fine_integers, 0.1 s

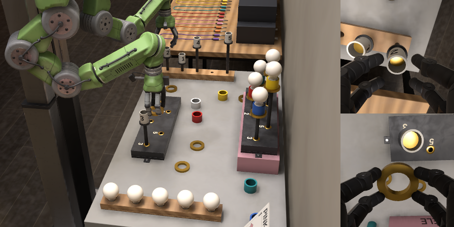R 341 -102 225, 1 0 -100, 0 100 0, 42, tips 19 -28 147, 18 30 146, -18 28 146, -18 -26 146. L 250 543 177, 0 -1 -100, -98 -17 0, 36, tips 19 26 146, 18 -26 147, -18 -26 147, -18 25 147. Base. Camera 679 -1436 1121, -18 81 -56, 98 18 -4
34098,-10206,22470,14,31321,-56,4168,1882,-2781,14660,1842,2987,14613,-1842,2799,14623,-1842,-2618,14605,25031,54310,17697,24033,-20159,80,3554,1868,2572,14641,1842,-2582,14657,-1842,-2571,14656,-1842,2547,14663,0,0,0

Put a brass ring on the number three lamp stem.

30206,-8499,22650,6,31440,-2,2670,1849,-1714,14380,1842,1392,14242,-1842,1254,14230,-1842,-1290,14245,24985,54302,17715,24041,-20166,88,3545,1794,2600,14618,1842,-2635,14648,-1842,-2573,14662,-1842,2538,14668,2,-1,1
